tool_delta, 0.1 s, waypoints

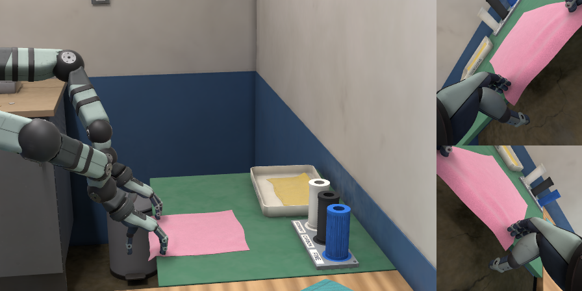R -191 767 1550, 1 100 0, 99 -1 13, 69, tips 13 -2 104, 18 80 105, 3 78 106, -11 81 102. L -220 767 1755, 0 100 0, -99 0 -13, 69, tips 12 2 104, 18 -81 105, 4 -78 105, -11 -81 102. Base. Camera 780, 0 30 95, 100 1 0

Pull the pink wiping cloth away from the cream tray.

R500500505485500500499t500499500i500501500m500497500r500500500 L500498503516500500499t500501500i501501500m500500500r500500500 B499500500
